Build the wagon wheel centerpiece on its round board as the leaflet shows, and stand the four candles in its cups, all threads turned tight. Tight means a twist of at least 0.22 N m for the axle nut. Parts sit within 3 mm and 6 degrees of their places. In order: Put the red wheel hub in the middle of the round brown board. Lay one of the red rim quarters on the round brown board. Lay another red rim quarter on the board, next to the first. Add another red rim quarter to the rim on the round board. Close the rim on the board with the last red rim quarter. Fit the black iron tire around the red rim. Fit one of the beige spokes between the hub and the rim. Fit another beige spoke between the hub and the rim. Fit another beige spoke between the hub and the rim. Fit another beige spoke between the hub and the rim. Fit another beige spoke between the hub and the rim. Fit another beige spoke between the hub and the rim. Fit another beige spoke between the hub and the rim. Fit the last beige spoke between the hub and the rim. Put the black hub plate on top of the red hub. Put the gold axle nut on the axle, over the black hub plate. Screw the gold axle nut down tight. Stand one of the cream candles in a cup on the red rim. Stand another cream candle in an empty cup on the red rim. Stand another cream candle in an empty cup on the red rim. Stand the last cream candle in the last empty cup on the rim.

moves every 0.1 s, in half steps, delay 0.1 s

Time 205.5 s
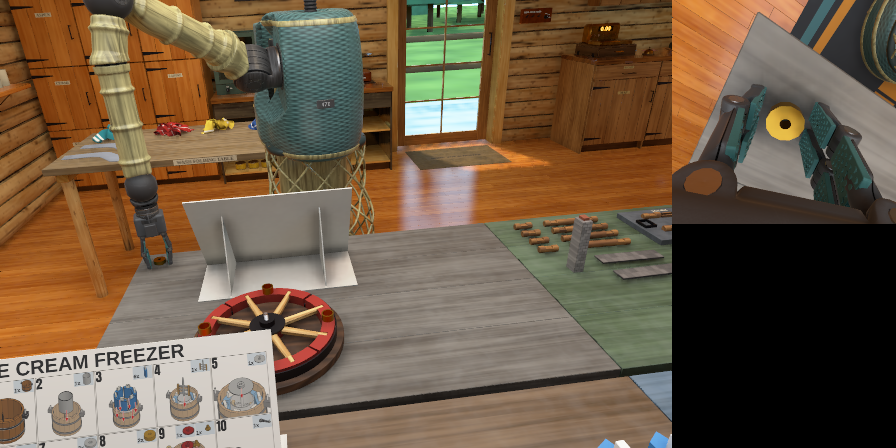C525 R359669554500600500593500537047e361492567

hold
hold
R501500502500500500479
hold
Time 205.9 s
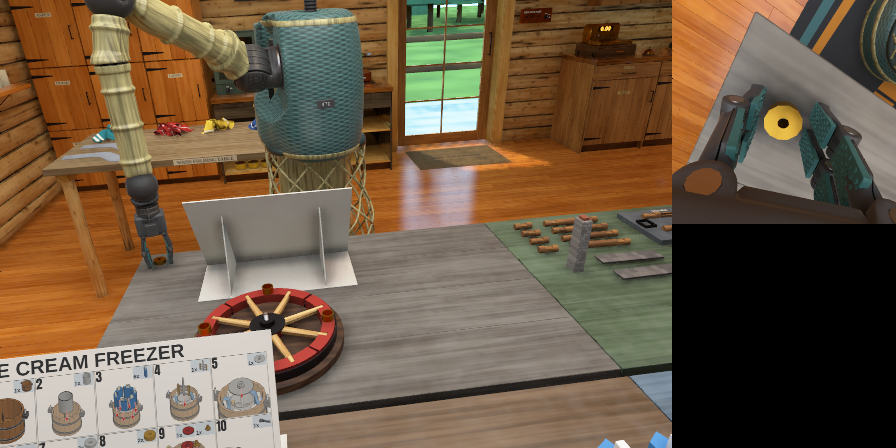C525 R359669554500600500593500537047e362492567

R501498502
R500498500
R500498500
R500494500
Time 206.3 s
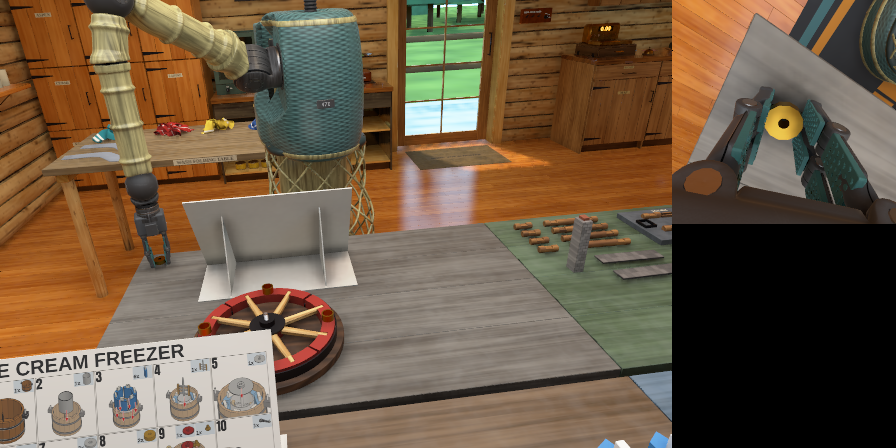C525 R359668555500600500593500537032e362492567

R503476500500500500493
R503452500500498500504
R502422503500492500500e471430573
R504400502500486500500e480414586
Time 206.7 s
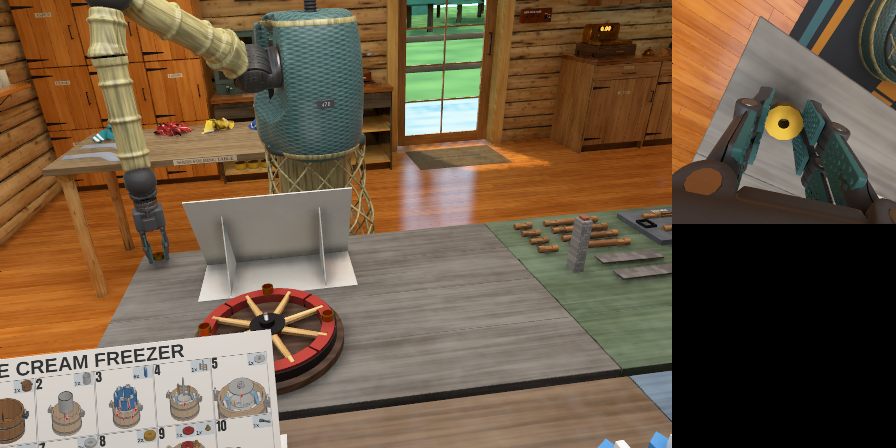C525 R359664554500600500593500537031e359486573

R508386494500474500500e494406591
R517378485501460502500e508406593
R531378471503448500500e502418595
R546384457502442499500e486440594
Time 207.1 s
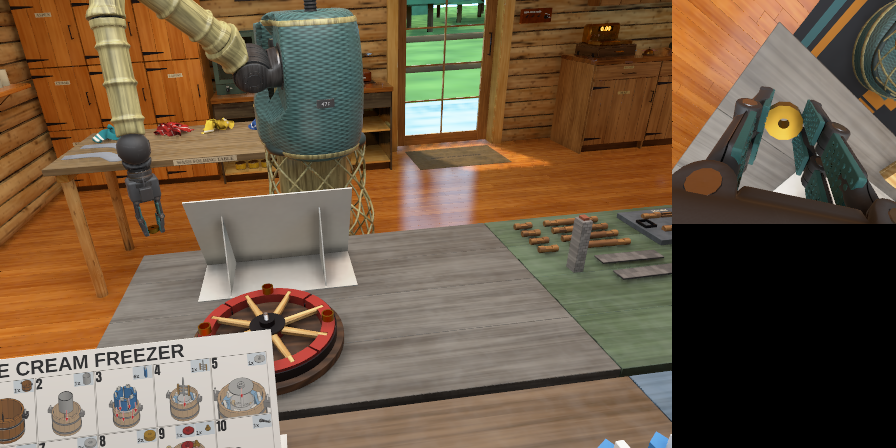C525 R361638553500600499584501555031e358467591

R556396445500440500500e479464577
R564406432500440500500
R571414424500440500500
R577416422500438500500
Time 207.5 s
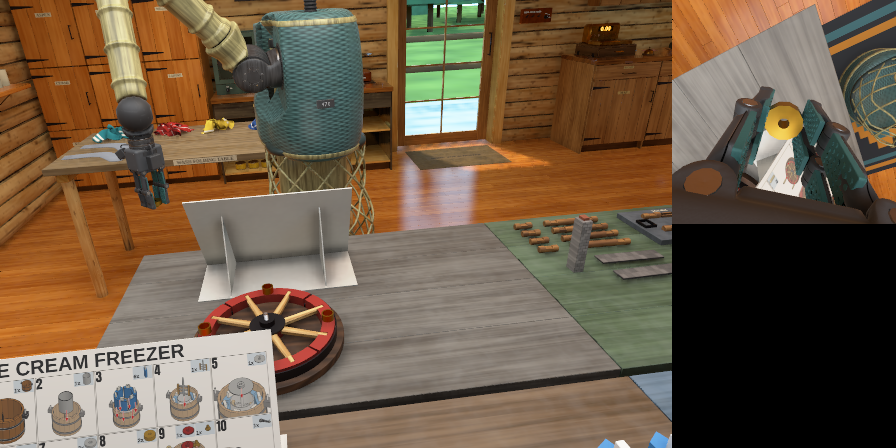C525 R372614542500600499552500586031e355458607

R579422421500438500500
R579428421500440500500
R584444415499442498500
R591462407499440498500e505534442
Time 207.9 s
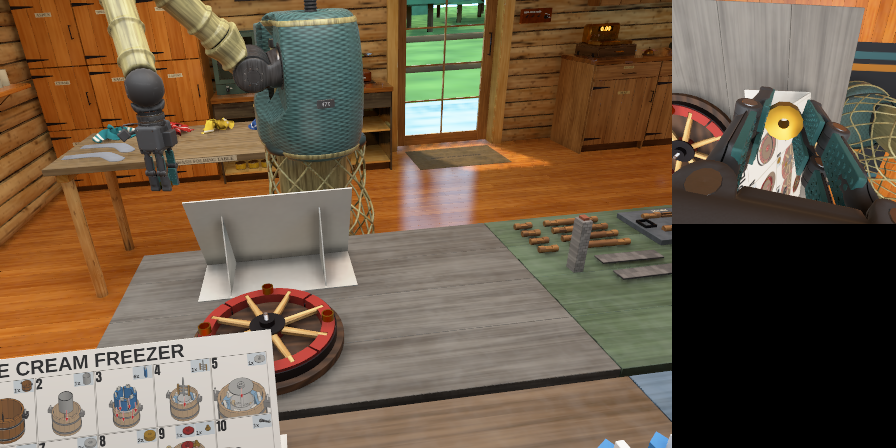C525 R389596525499600500508500600031e354459606

R593490406499440498500
R593516406499440498500
R590542410499440498500
R587562415499440498500
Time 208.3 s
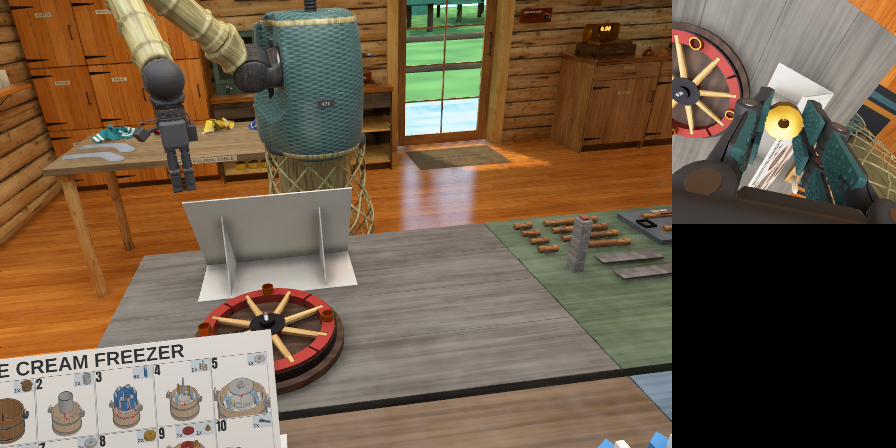C525 R409592504499600500463499593031e359467589

R582576419499440498500
R575586423496440498500
R575590426496440498500
R575590426496440498500
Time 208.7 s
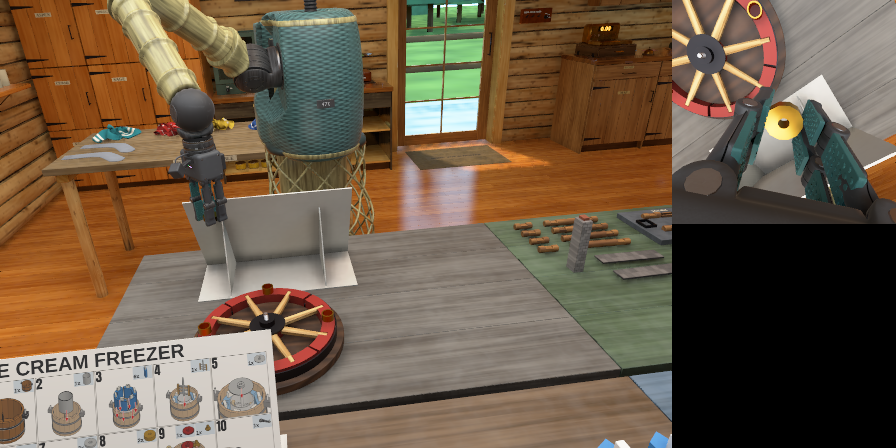C525 R426607486499600501426499567031e371482568

R575588426497442500500
R573588427499446498500e557594432
R570588430498458497500
R566588435496470498500
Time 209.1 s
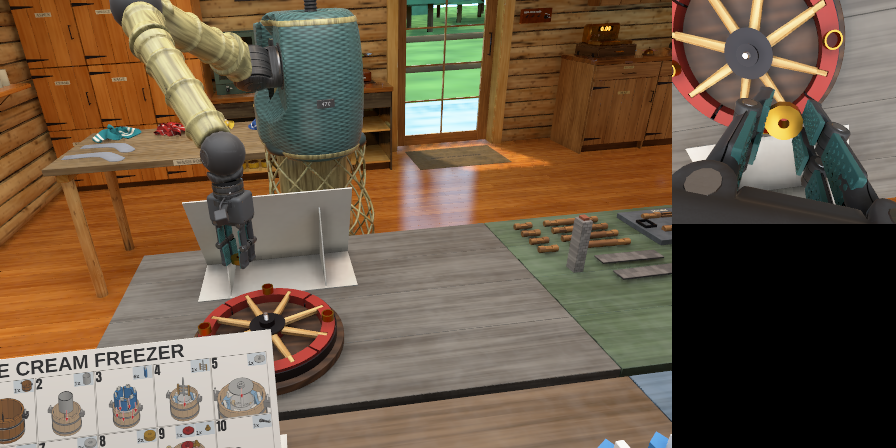C525 R443625470499600501404499529031e385502550

R549578452497484500500
R532564472497494500500
R513542488
R503524498
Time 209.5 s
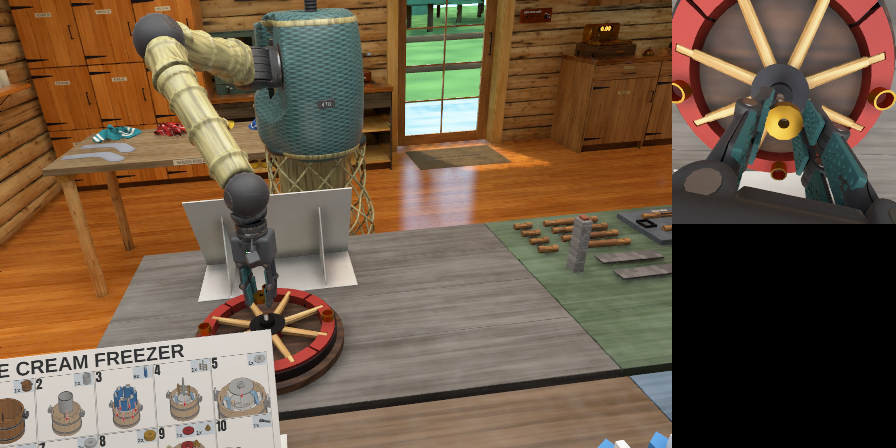C525 R453642459500600501401500514031e397518541

hold
hold
hold
hold
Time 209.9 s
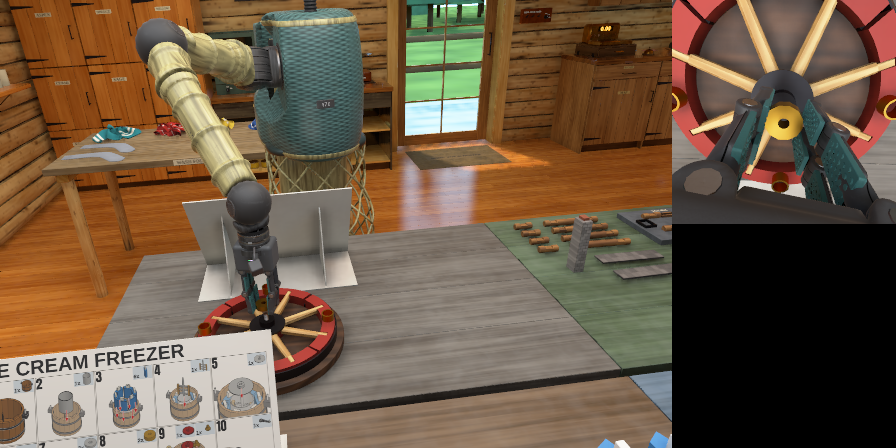C525 R454645458500600500401500514031e398520540

hold
R502504499
R503506500
R504508502
